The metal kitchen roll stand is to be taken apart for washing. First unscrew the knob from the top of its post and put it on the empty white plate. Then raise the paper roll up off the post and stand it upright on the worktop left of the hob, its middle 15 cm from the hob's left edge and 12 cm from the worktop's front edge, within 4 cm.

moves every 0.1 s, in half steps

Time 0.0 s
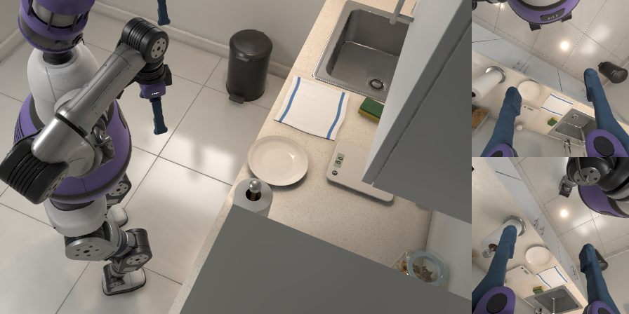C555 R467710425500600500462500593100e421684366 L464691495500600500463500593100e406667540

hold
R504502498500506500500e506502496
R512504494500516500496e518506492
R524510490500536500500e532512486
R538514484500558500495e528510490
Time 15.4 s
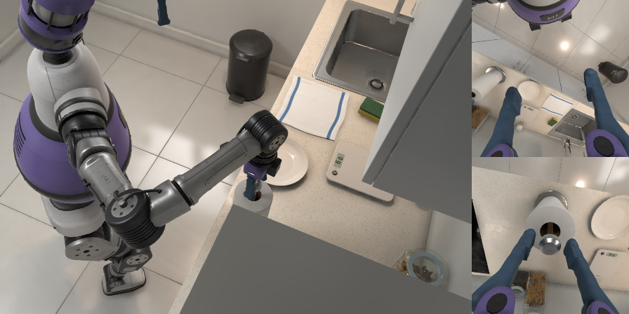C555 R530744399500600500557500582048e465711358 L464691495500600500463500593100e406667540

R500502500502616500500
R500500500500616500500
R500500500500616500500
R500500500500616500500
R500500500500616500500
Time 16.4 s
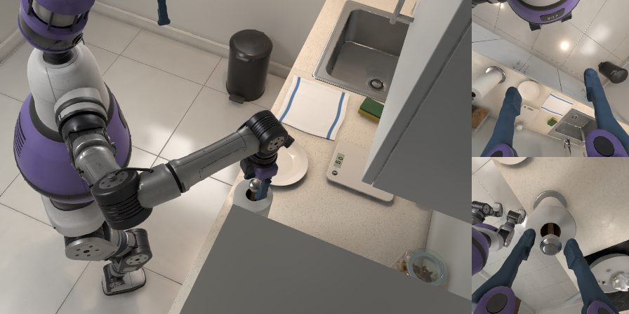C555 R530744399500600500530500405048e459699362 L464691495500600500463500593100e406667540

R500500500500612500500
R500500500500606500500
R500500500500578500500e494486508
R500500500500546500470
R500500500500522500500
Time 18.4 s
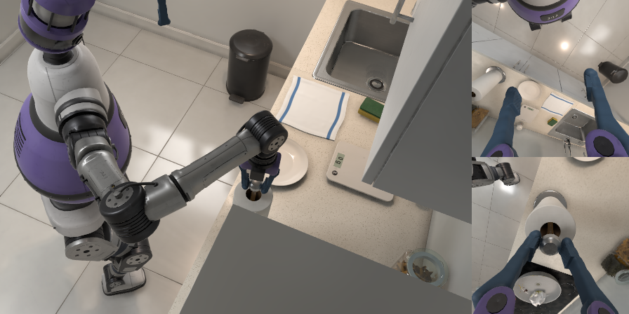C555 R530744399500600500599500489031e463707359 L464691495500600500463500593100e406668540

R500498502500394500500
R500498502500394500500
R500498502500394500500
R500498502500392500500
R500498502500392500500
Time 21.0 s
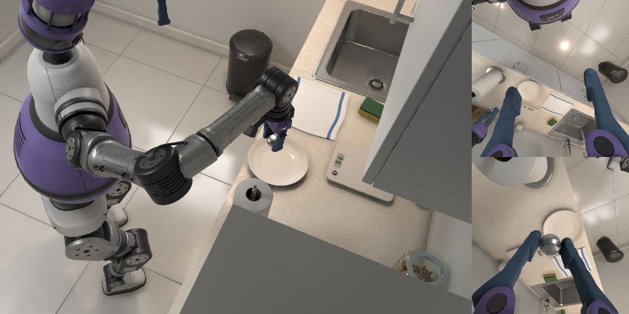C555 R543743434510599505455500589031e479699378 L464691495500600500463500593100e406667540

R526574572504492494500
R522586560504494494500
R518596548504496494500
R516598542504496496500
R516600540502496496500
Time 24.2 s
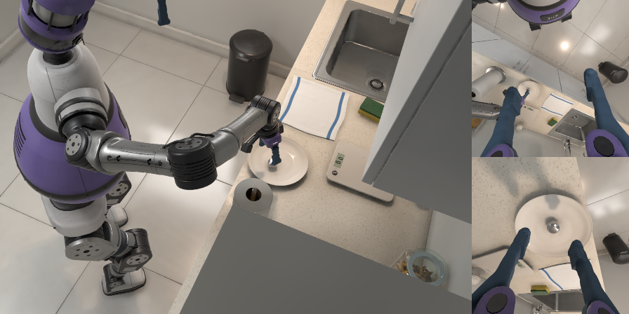C555 R547785455521598507457503590063e492708390 L464691495500600500463500593100e406668540

R468406460496534492508
R468406458496534490500
R468404458498534488508
R468406458498534488500
R466408454498534488508e448474468
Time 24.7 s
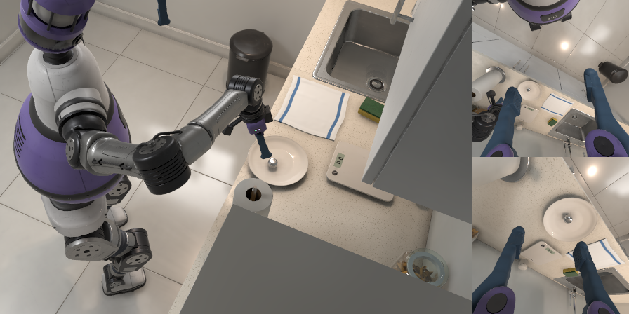C555 R538758444533594497488507599084e477696380 L464691495500600500463500593100e406668540

R466414446498534488500
R466426434500534486506
R466442420500536484500
R466458406500534484503
R468474398502530486500
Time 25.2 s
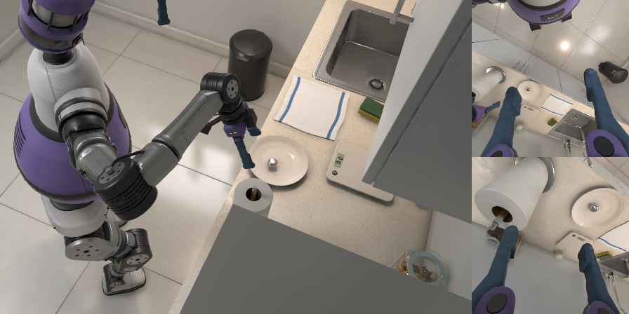C555 R528742422544589486521505598096e461696366 L464691495500600500463500593100e406668540

R472486400502528486503
R476492408502526488500e468576436
R480496428502520490500
R488500452500514494500
R494500474498508498500
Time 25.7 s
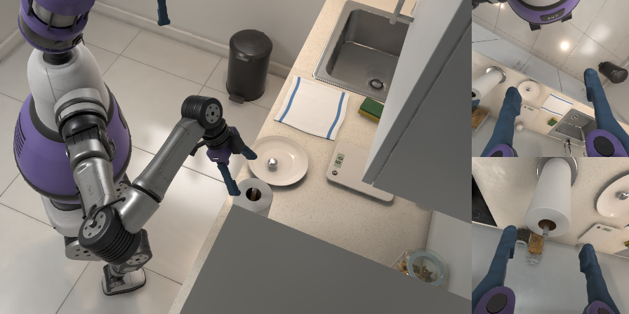C555 R523740403549585481538499593099e453715350 L464691495500600500463500593100e406668540

R498500490498504500500
hold
hold
R504504498
R508510496
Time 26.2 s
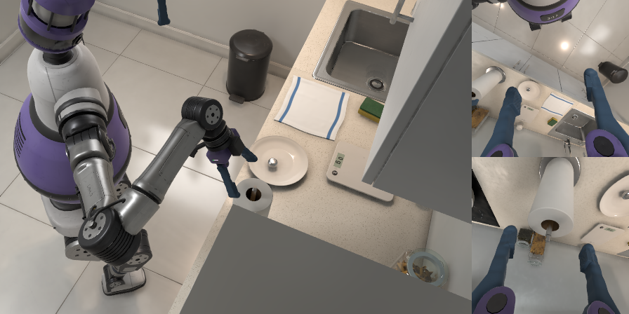C555 R523741402549585480539500592099e453716350 L464691495500600500463500593100e406668540

R518522490
R526532488
R528538486
R526540486
R520536492
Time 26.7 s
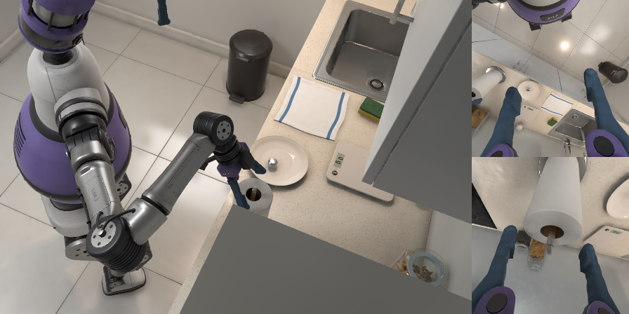C555 R530750399549585480539500592099e455722349 L464691495500600500463500593100e406668540

R512532494
R508524496
R506520498
R504514500
R502510498
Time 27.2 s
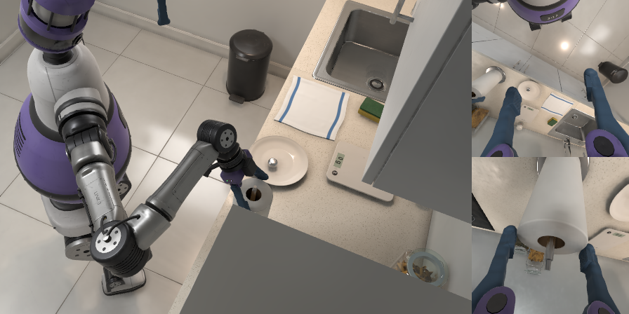C555 R532755398549585480539500592100e457727348 L464691495500600500463500593100e406668540

hold
hold
R502504498500500500460
R502504498500500500490
R500504500500500500490
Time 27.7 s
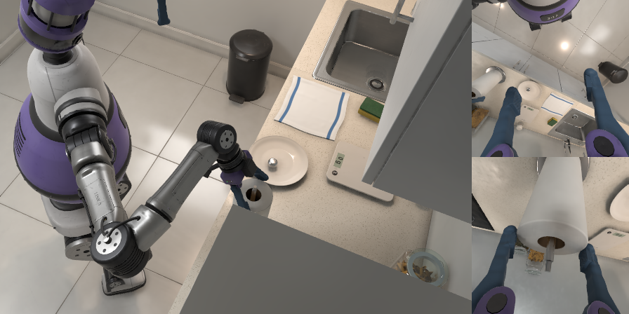C555 R532755398549585480539500592098e457728348 L464691495500600500463500593100e406668540

R500504500500500500490
R502502500500500500490
R502492498500500500490
R500478498500500500490
R500450500500500500490
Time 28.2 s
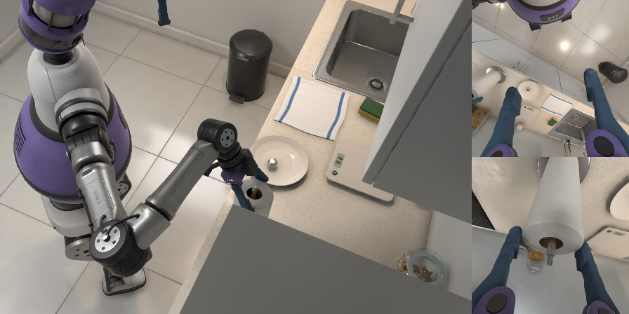C555 R532752398549585480539500592085e456725348 L464691495500600500463500593100e406668540

R498426504500500500490
R498406502500500500490
R498394500500500500490
R500390500500500498490e488434528
R500390502498500498490e490438530
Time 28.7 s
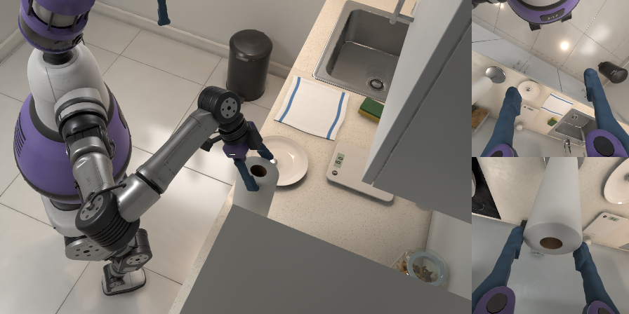C555 R532725398549585480539500592080e453707354 L464691495500600500463500593100e406668540

R500392500
R500392500
R500394500
R500394500
R500400500
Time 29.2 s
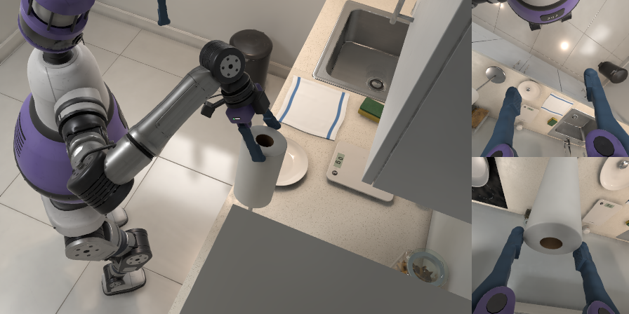C555 R531695398549585479539500592080e450690365 L464691495500600500463500593100e406667540

R500412500
R500438500
R500462500
R502484500
R500496500
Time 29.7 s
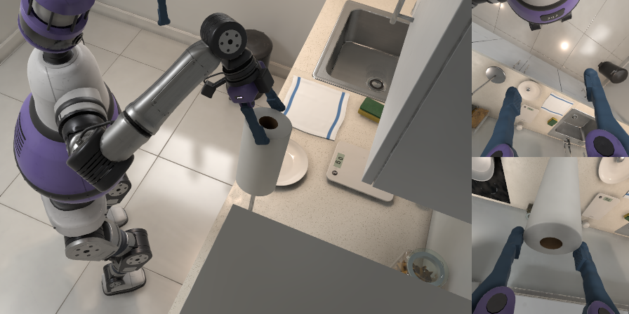C555 R532683398549585479539500592080e450682373 L464691495500600500463500593100e406667540

hold
hold
R498498492
R494498482
R488500466
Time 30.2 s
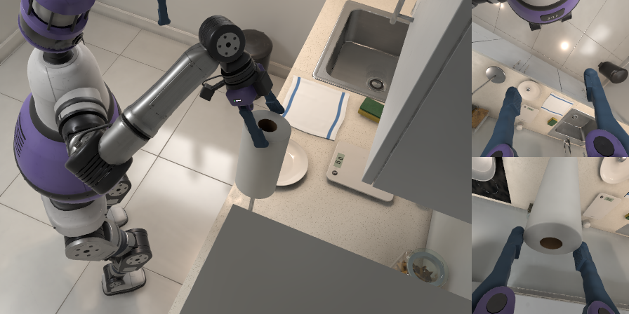C555 R531683396549585479539500592080e449683372 L464691495500600500463500593100e406667540

R484500450
R480498434
R476500426
R474502422e474524466
R474506420e464518472
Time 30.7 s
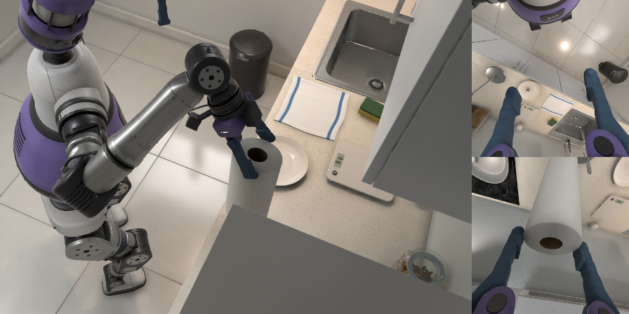C555 R525684376549585480538500592080e444690363 L464691495500600500463500593100e406667540

R474518420e458522470
R474534426e456528468
R480556436e462542460
R484574452e462548460
R490588470e470556460
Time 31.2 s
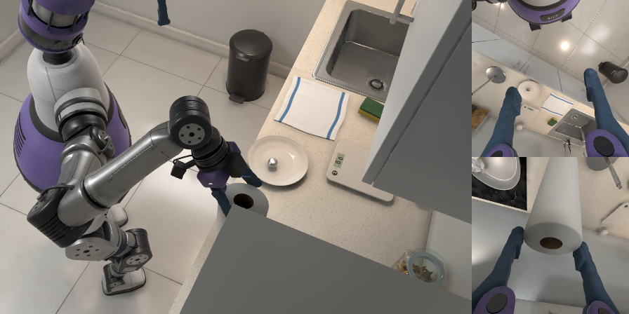C555 R519699359550584479539500592080e433700353 L464691495500600500463500593100e406667540

R494596484
R496598492
R498598496
R498598496
R496598496
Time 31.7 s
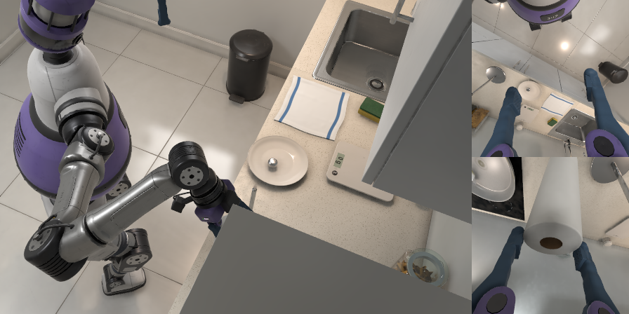C555 R519726357550584479538500592080e428719343 L464691495500600500463500593100e406667540

R496598496
R496596494
R496592496
R498584498
R498566500
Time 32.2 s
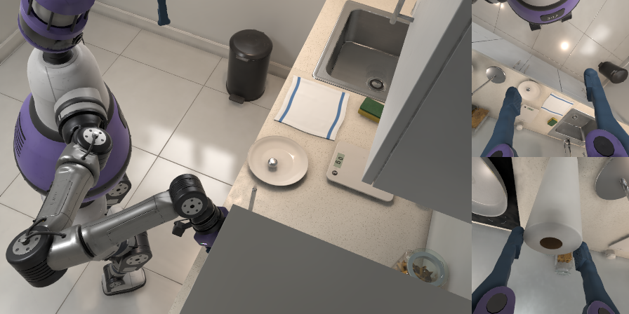C555 R518752356549584479539500592080e418725342 L464691495500600500463500593100e406667540

R498546500
R498530500
R500518500
R500510500
R500506502
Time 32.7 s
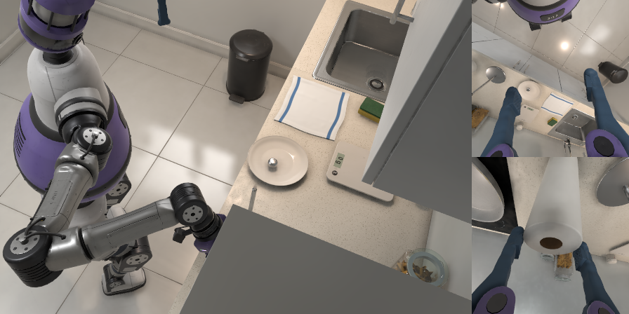C555 R518758356549584479539500592080e416725342 L464691495500600500463500593100e406667540

hold
hold
hold
R500504500502500502520
hold
hold
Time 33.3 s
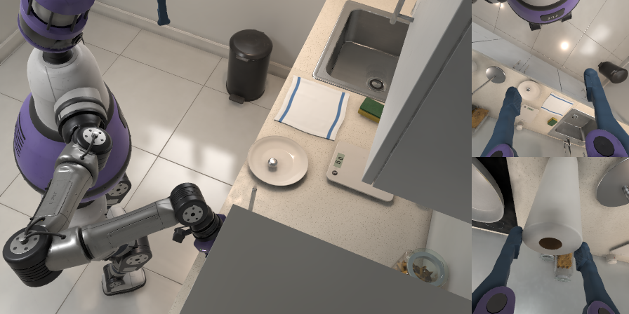C555 R518759356549585479539500592092e416725342 L464691495500600500463500593100e406667540

R502502500500500500500
hold
hold
R498496500
R496492502
R494482502
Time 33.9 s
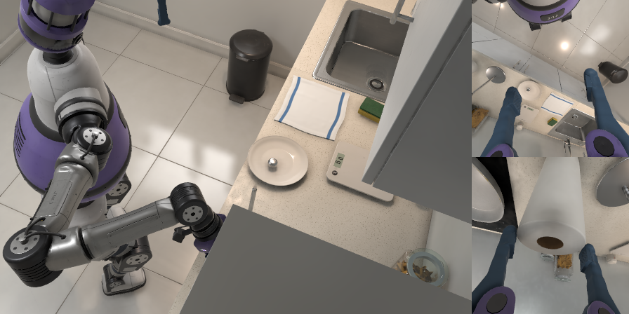C555 R518758356549585479539500592100e416725342 L464691495500600500463500593100e406667540

R492470504
R486458506
R478446510
R464440514
R448442520
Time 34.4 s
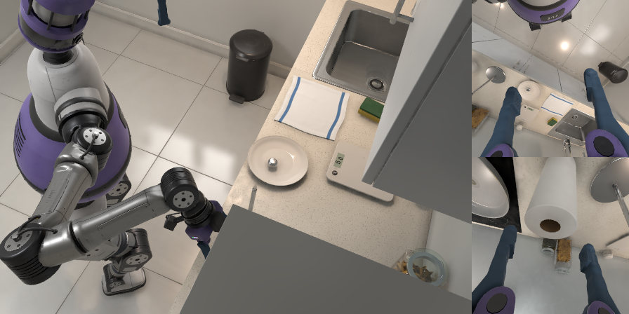C555 R512746358549585479539500592100e414723343 L464691495500600500463500593100e406667540

R444446524e474498506
R450454522
R462466516
R474478510
R488488506
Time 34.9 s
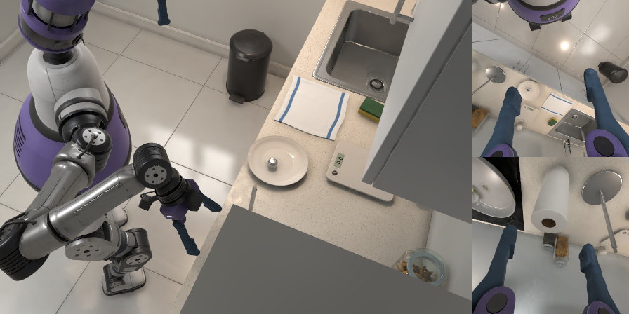C555 R500734363549585479539500592100e407722345 L464691495500600500463500593100e406667540

R496496502
hold
hold
hold
hold
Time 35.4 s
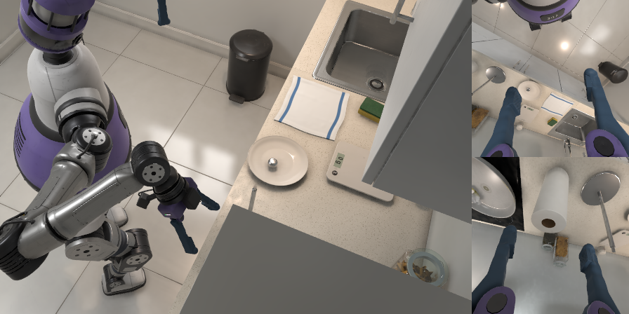C555 R500734364549585479539500592100e407722345 L464691495500600500463500593100e406667540

hold
hold
hold
hold
hold
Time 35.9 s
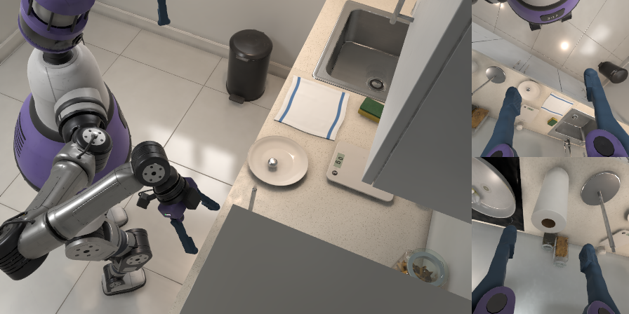C555 R500734364549585479539500592100e407722345 L464691495500600500463500593100e406667540

done
